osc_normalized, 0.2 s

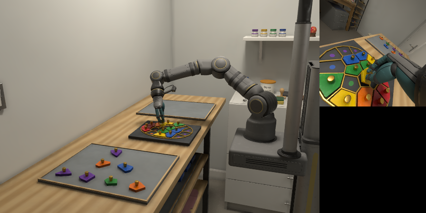R 498 124 62, -21 4 -98, -12 99 6, 3, tips 13 31 105, 20 46 105, 5 48 106. Base. Camera 29 1360 512, 35 -90 -28, -93 -36 -2

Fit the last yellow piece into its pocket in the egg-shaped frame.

[-0.004, 0.007, -0.017, -0.001, -0.001, 0.017, 1.00, -0.006, -0.004, -0.001, 0.000, 0.000, 0.000, 0.000, 0.000, 0.000, 0.000, 0.000, 0.000]
